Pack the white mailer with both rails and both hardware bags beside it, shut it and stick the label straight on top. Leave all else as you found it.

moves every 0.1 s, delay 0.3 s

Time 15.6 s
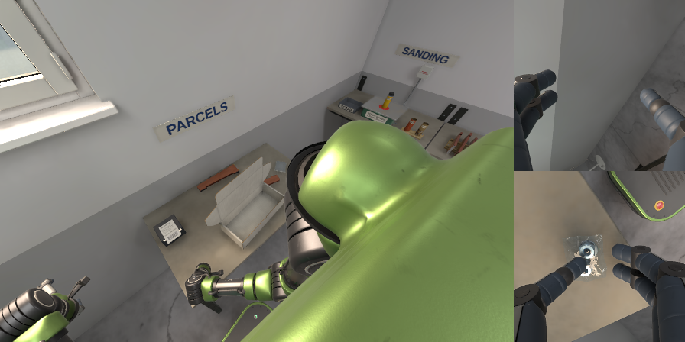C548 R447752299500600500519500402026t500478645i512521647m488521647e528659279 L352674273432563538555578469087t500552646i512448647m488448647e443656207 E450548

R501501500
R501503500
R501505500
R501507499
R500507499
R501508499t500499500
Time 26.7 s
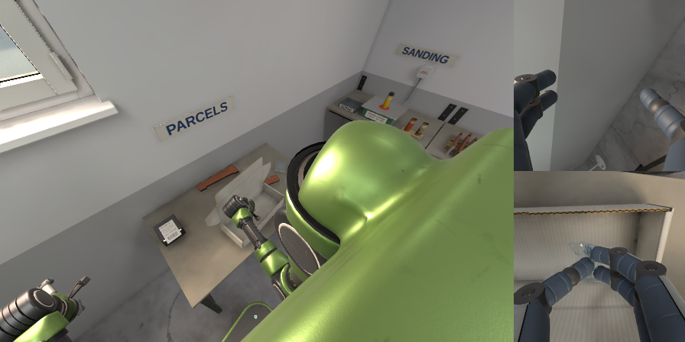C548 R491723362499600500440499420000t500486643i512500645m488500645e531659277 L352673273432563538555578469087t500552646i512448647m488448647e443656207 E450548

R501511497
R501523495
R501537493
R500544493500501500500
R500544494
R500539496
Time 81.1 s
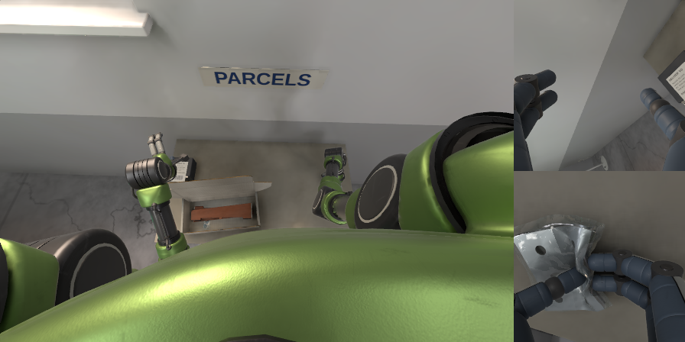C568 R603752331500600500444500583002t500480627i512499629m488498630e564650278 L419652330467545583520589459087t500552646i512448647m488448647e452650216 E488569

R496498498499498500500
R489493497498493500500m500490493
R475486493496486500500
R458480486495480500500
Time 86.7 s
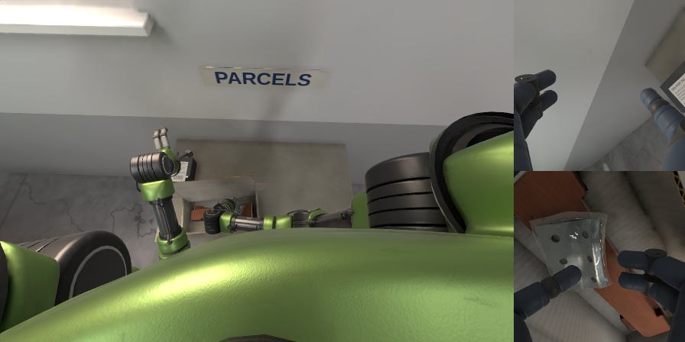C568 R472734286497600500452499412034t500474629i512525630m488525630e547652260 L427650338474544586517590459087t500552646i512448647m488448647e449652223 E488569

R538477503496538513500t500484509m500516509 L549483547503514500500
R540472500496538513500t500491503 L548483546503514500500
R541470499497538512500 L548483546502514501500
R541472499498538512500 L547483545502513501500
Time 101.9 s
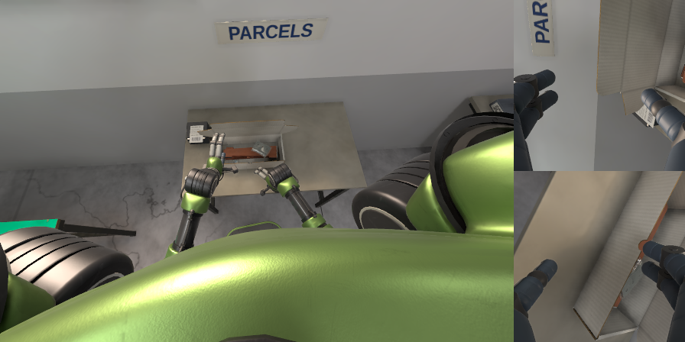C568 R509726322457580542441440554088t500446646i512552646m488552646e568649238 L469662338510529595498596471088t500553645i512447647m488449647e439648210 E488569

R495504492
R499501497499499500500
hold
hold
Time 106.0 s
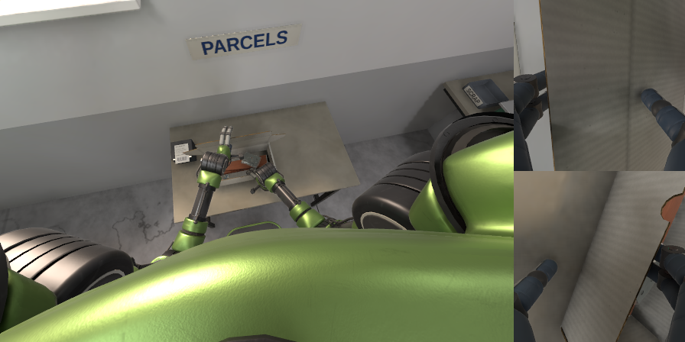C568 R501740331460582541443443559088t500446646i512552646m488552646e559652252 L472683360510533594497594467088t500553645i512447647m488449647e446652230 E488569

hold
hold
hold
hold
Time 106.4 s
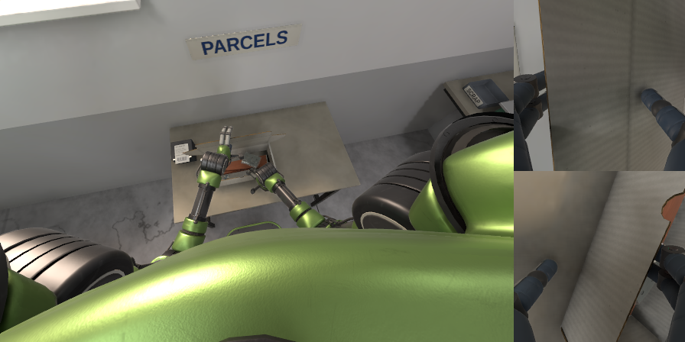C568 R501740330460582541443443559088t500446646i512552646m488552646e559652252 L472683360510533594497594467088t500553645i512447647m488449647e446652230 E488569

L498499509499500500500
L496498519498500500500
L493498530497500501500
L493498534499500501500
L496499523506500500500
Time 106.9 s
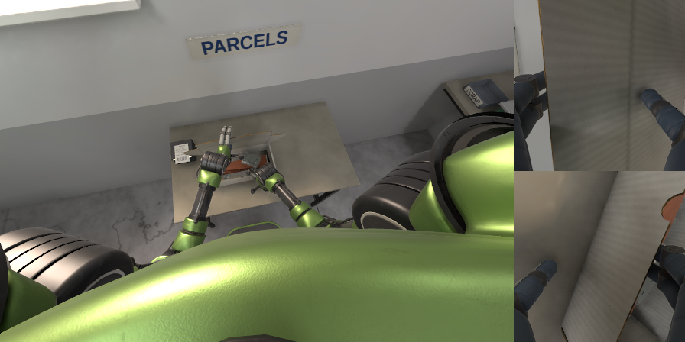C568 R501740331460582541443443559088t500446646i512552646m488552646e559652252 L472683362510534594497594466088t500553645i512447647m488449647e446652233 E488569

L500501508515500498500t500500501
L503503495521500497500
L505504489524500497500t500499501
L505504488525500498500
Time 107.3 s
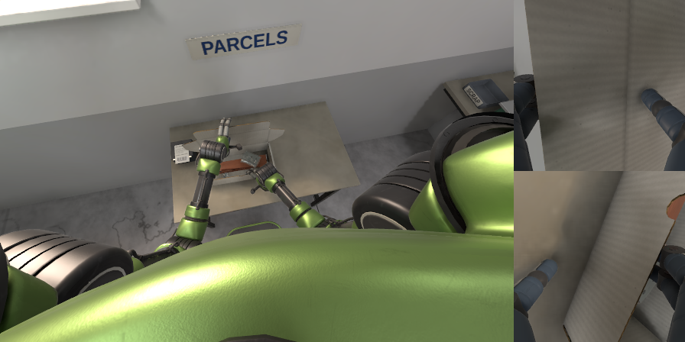C568 R501740330460582541443443559089t500446646i512553646m488552646e559652252 L469683371510532594496595468089t500554645i512447647m488449647e448652238 E488569

Ri500498501 L505507488524500498500
R501500499 L506511485521500498500i500502500
Ri500496501 L507516480517500498500t500497500
Ri500494500 L507521474509501499500i500504500
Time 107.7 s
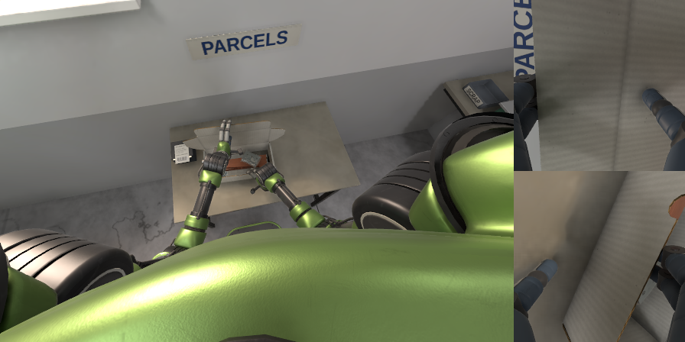C568 R501740331460582541443443559089t500446646i512554646m488552646e559652253 L471683369510506599499600494091t500555646i512446647m488447647e446652231 E488569

Ri500493500 L507526469500501500500i500505500
Ri500492500 L505532469491501501500i500508501m500507501
L503536472484500502500t500501500i500511502m500511502
Ri500492501 L501539479479500502500i500513502m500514502
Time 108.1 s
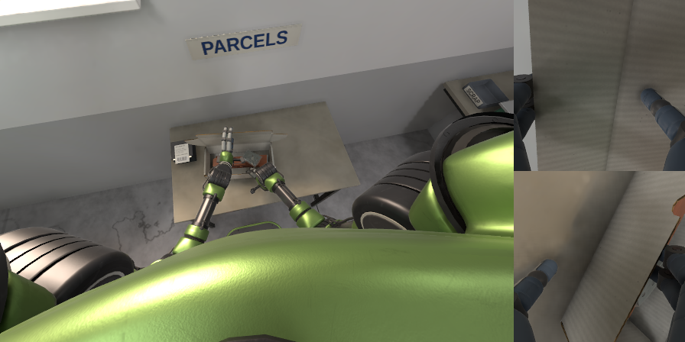C568 R501740331460582541443443559090t500446646i512555646m488552646e559652252 L473687362510489599501599511094t500552646i512442646m488441645e444652225 E488569

L500538486478500502500i500513502m500514502
Ri500492501 L499535493479500502500i500510502m500510502
Ri500491501 L499531498482500502500m500508502
Ri500490500 L499521501i500508502m500505501
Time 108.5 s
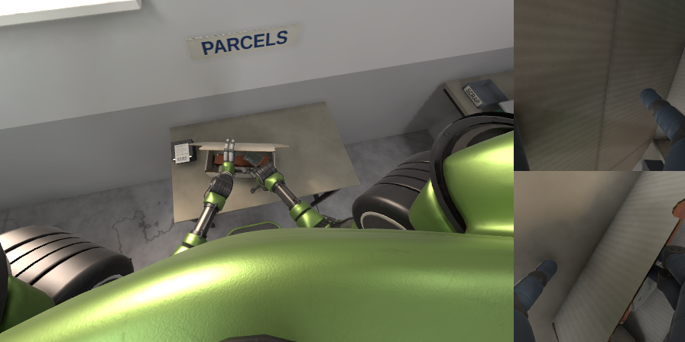C568 R501740331460582541443443559090t500446646i512555646m488552646e559652253 L474698354511506599499600494089t500553646i512446646m488446646e442651222 E488569

R500500496i500488500 L499515499492500501500m500505501
Ri500486500 L499504497495500501500i500510502m500505501
R500498496i500485500 L500492492495500501500i500511502
R503491498i500484500 L500475487493499501500
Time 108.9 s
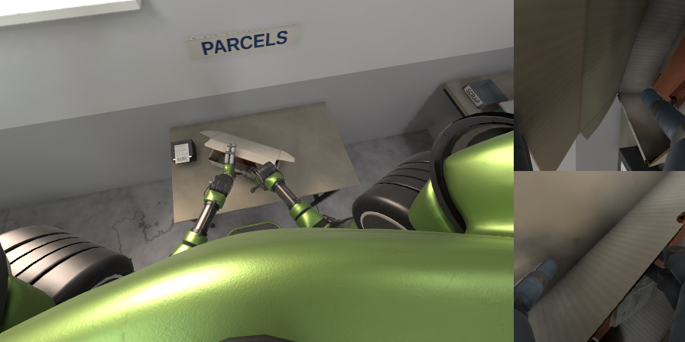C568 R501740332461582542444443561091t500446646i512557646m488552646e558652254 L474706352511523597498597477088t500553646i512446646m488449647e443652224 E488569

R508483501 L498460484491499501500m500502501
R517474504503500501500 L489449487489500502500
R526467506505503503500i500498500 L478448490488501502500i500499500m500496500
R537463506507505505500i500507501 L462462490490503502500i500494499m500496499
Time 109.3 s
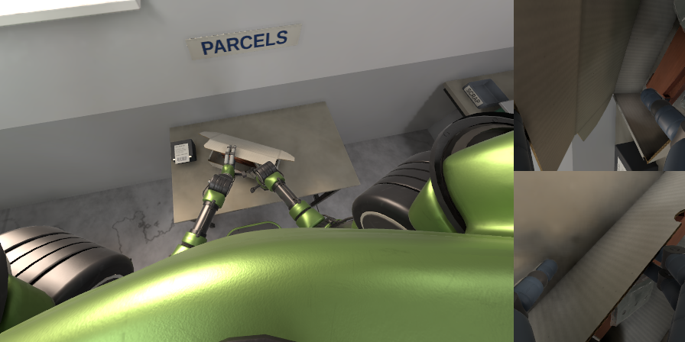C568 R502738331461582541444443560086t500446646i512548646m488552646e560652251 L474702348510530595497595470082t500553646i512454647m488453647e442651219 E488569

R546460506509507507500i500509500 L448480487492505501500i500492499m500496499
R551458506511509508500i500508500 L438494483493506501500m500497499
R552458507512510508500t500501500i500505500 L434499482494506501500i500496499
R551458511512510508500 L433501483494505501500i500498500
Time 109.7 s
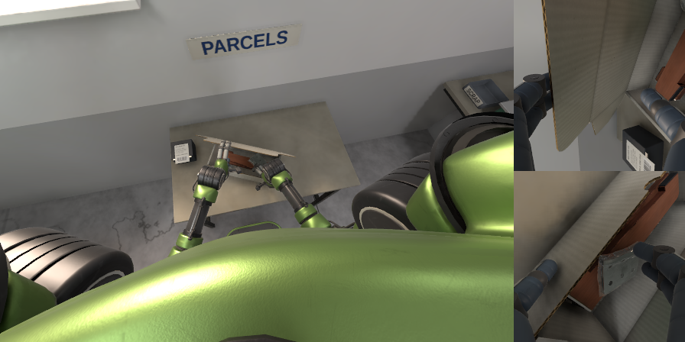C568 R511727334459579546448438559085t500446646i512545647m488552646e563651242 L466687345511542590495591458084t500553646i512453647m488450647e444650217 E488569

R548459518512510508500 L432502486495504501500i500499500
R542462530511509507500 L433505494497500501500
R534466542511509506500 L434509504499496501500
R525470553510507505500 L437514515502490501500
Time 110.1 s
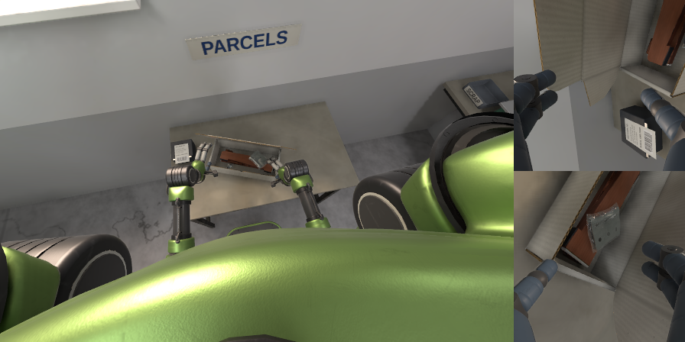C568 R528713337457567560461426555088t500447646i512552647m488552646e559648229 L444687339518549585491587452088t500553646i512448647m488448647e452650216 E488569

R519474559510507505500 L442515523504487500500
R515477561509506505500 L454513522504487500500
R512479559508505505500 L467510517504490500500
R510483548506504503500 L482505509
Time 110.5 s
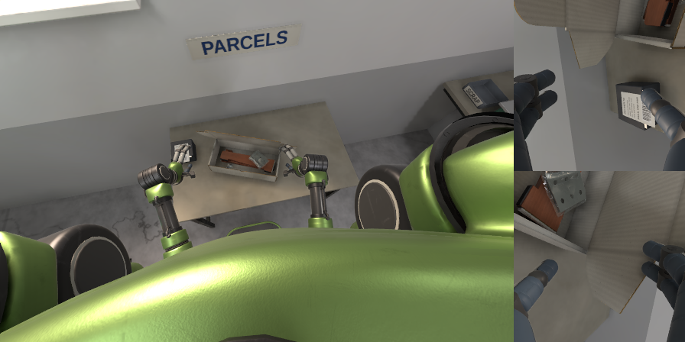C568 R540701352459556572472417549088t500447646i512552647m488552646e554650236 L422690341513549586493587451088t500553646i512447647m488448647e453652225 E488569

R507486535505503502500 L492502503501497500500
R505492519
R503495508502501501500 L499499499500499500500
L500499499
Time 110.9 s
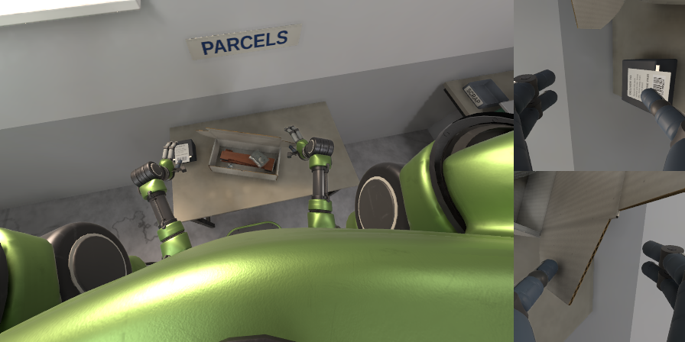C568 R544695370460548578479412543088t500447646i512552647m488552646e555652249 L411693346504546589498589454088t500553646i512447647m488448647e451652229 E488569

R500499500
hold
hold
hold
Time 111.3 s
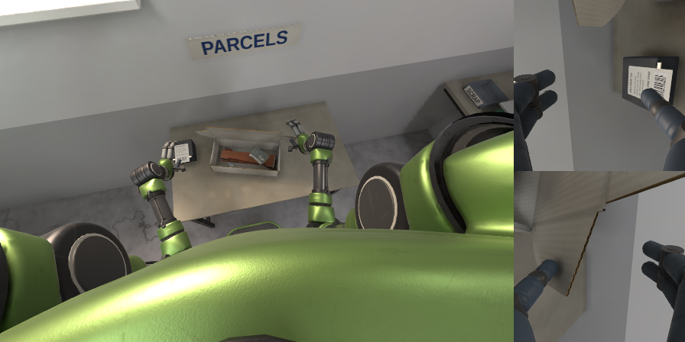C568 R544693374461546580480411541088t500447646i512552647m488552646e554652251 L410693346504546589499589454088t500553646i512447647m488448647e451652229 E488569

hold
L501499499
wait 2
R500500500t500500499
R501500495 L502502499499502501500
R503500485 L506507499497506501500
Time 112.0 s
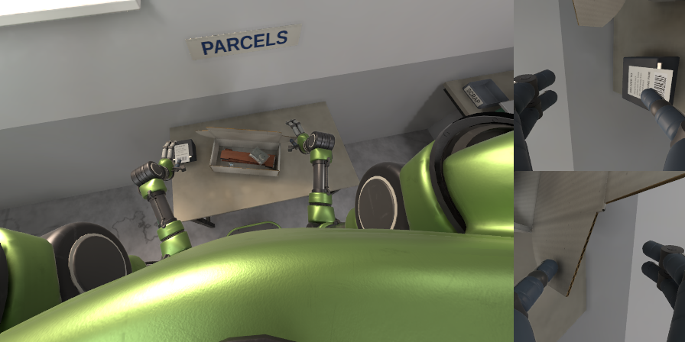C568 R544693375461546580480411541088t500447646i512552647m488552646e555652251 L410693346503546589499589454088t500553646i512447647m488448647e451652229 E488569

R505500472 L512513499494511502500
R505502460499501499500t500500501 L516518498491515503500
R500506451497503499500 L519522497490518503500
R493511444494504498500 L520523498489520503500
R484517442492505497500 L521524498489520503500
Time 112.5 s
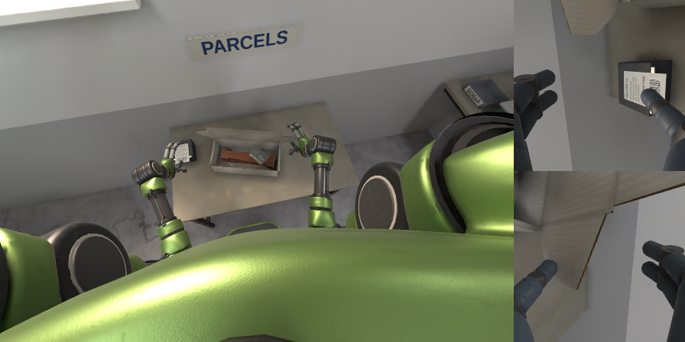C568 R546693367461546580480411541088t500447645i512552647m488552646e553651244 L414697346511551585492586450088t500553646i512447647m488448647e449652231 E488569

R477521443491504495500 L521524499488520504500
R470526450490501494500 L523525499488520504500
R462530460489496494500 L523527500489520505500
R455533472489491494500 L525530501489520505500
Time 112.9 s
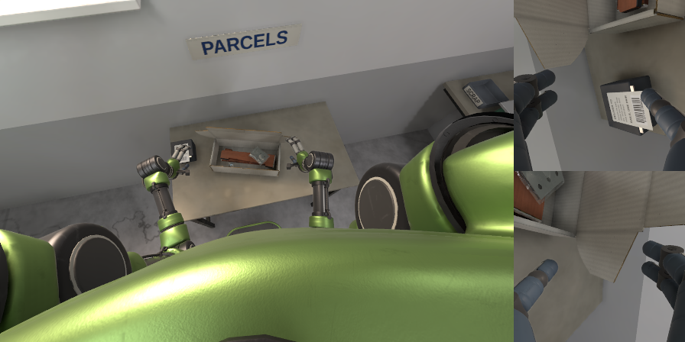C568 R542699349467554578479416549088t500447646i512552647m488552646e555648228 L421706346528562574476579443088t500553646i512447647m488448647e447652237 E488569

R450536482488487493500 L527533502490520506500
R448536489488485493500 L528536503490520507500
R446536492488484493500 L529538504491520507500
R446536492489484493500 L527538504492518507500
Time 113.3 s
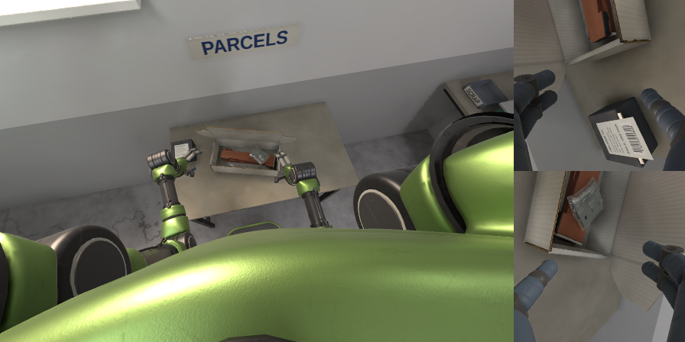C568 R527710338466565568469424558088t500447646i512552647m488552646e564647228 L429716346539572557458569441088t500553646i512447647m488448647e444652244 E488569

R446535492489484493500 L521536503494514505500
R453531492490486494500 L514534501496509504500
R463524493491489496500 L507533500
R476516495494493497500 L501528497
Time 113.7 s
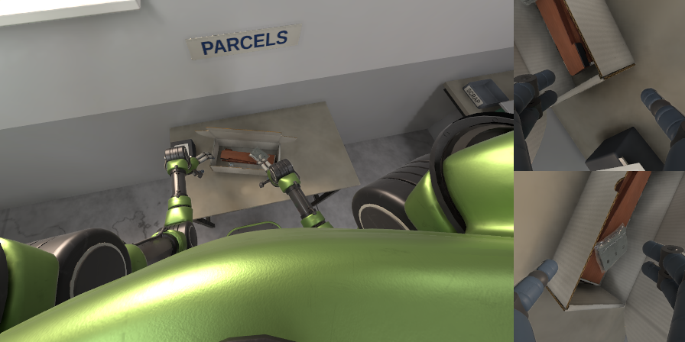C568 R509723334462577552452436560088t500447646i512552647m488552646e564651242 L439729347544580540441560446088t500553646i512447647m488448647e443651252 E488569

R487508497497496499500 L496519494
L494510488500498500500
L495504480500495500500
L498501474500493500500
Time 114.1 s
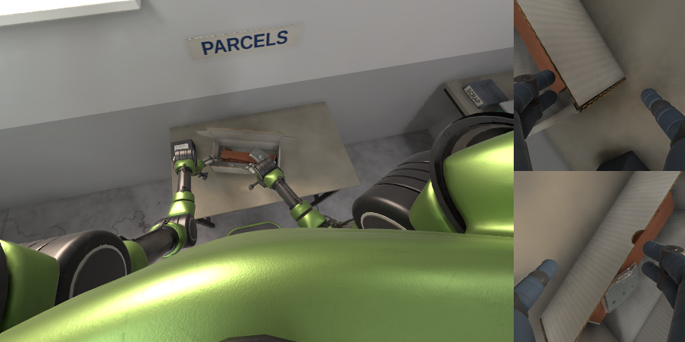C568 R499729332461582542444443559088t500447646i512552647m488552646e561652250 L440738347544582537438558447088t500553646i512447647m488448647e443650256 E488569

L500500470500491500500
L502499468500490500500i500501500
L502499468500489500500
L503499468500489500500
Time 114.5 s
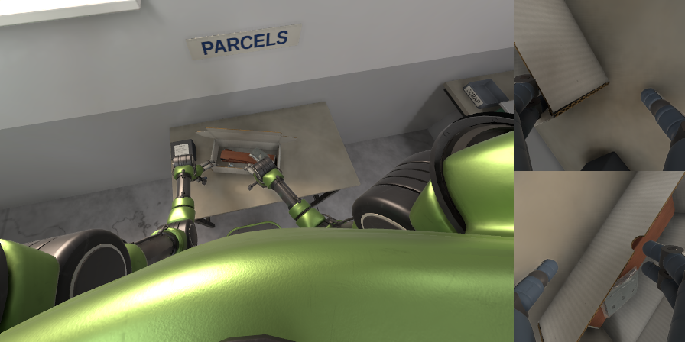C568 R498730332460582541443443559088t500447646i512552647m488552646e560652252 L439740339541582540441557443088t500553646i512447647m488448647e444651249 E488569

L503500468500489500500
L504500469500490500500i500501500
L504500472500491500500
L505498480500493500500
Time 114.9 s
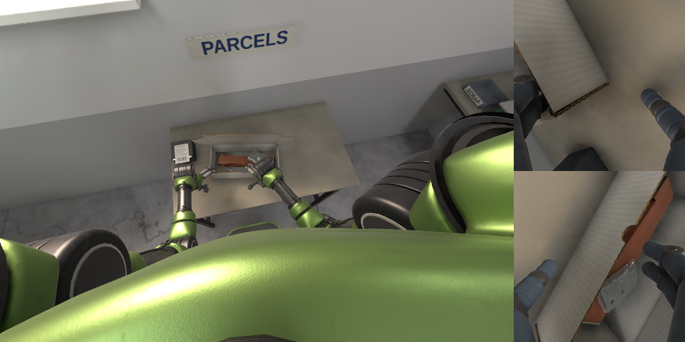C568 R498730332460582541443443559088t500447646i512552647m488552646e560652252 L439740329536582545449557436088t500553646i512447647m488448647e447652237 E488569

L506496492i500501500
L506488501
L504476504
L502470503
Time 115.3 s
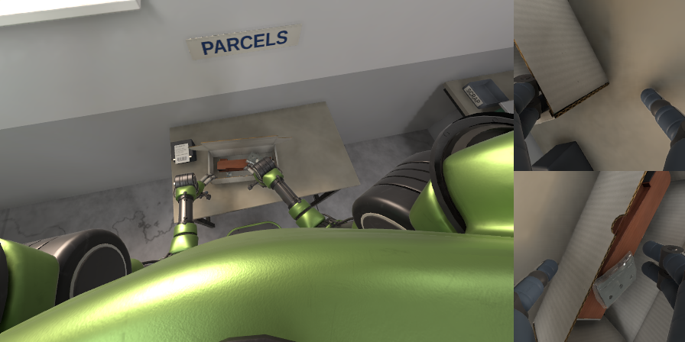C568 R498730333460582541443443559088t500447646i512552647m488552646e559652252 L441740322531582548455557431088t500553646i512448647m488448647e449652229 E488569

L501472501
L501480499
L501489499
hold
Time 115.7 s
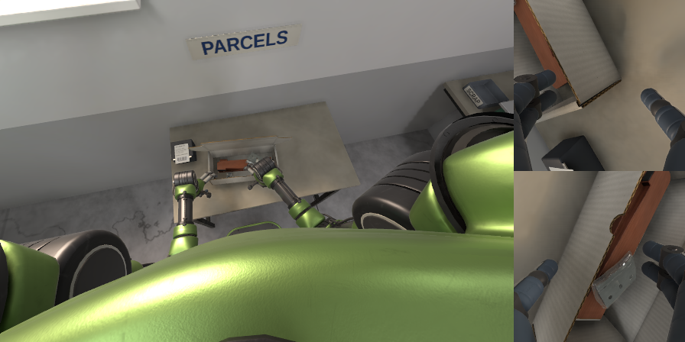C568 R498730333460582541443443559088t500447646i512552647m488552646e560652252 L442732323531582548455557431088t500553646i512448647m488448647e449652227 E488569

hold
hold
hold
R502506496500504500500 L505491500503498499500
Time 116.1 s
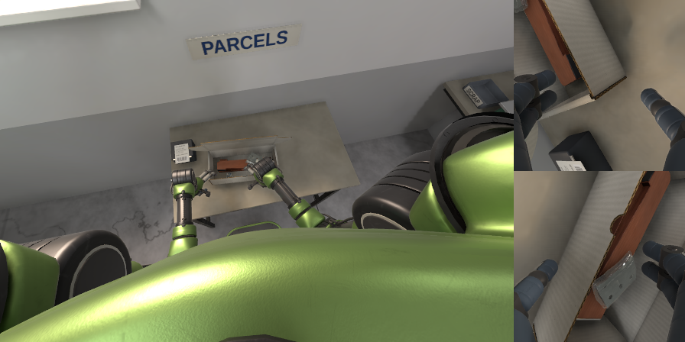C568 R498730333460582541443443559088t500447646i512552647m488552646e560652252 L442729323531582548455557431088t500553646i512448647m488448647e449652227 E488569

R503513493500507500500 L510481502506496498500
R503522492500508500500 L520468505510494497500
R502526493500506500500 L528459507513492496500
R502522493 L535452508515492495500
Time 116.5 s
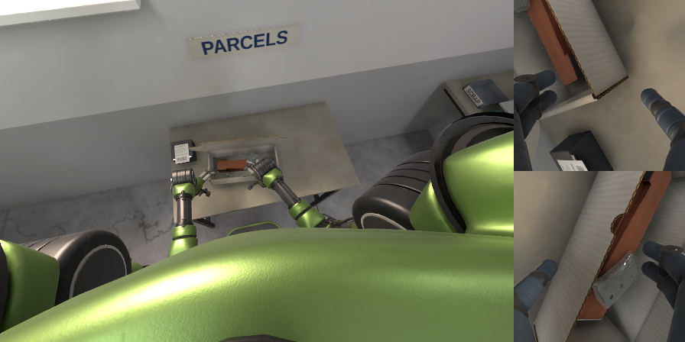C568 R499732332462582543445443561088t500447646i512552647m488552646e560652252 L443727324531580550457559432088t500553646i512448647m488448647e449652225 E488569

R502514492 L537448508515492494500
R501506493 L537446508516492494500
L536446508516492494500
L536446508516493493500
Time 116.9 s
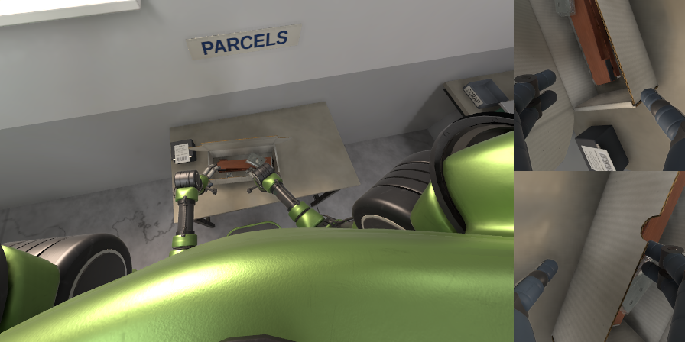C568 R499739330464582545449443564088t500447646i512552647m488552646e560652253 L453712327529570565466571439088t500553646i512448647m488448647e448650216 E488569

R500500499 L535446510516493493500
L535448515516493493500
L535451520516492493500
L537457529515492492500
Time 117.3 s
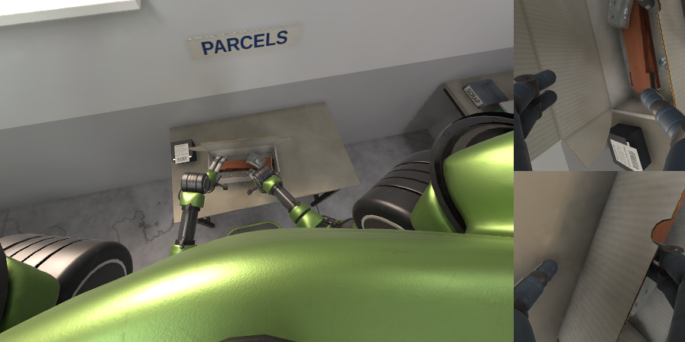C568 R499740329464582545449443564088t500447646i512552647m488552646e560652252 L465693331527555579477583450088t500553646i512448647m488448647e444649210 E488569

L537464536514492492500
L534476542511493493500
L528488543509494495500
L517506539506496497500
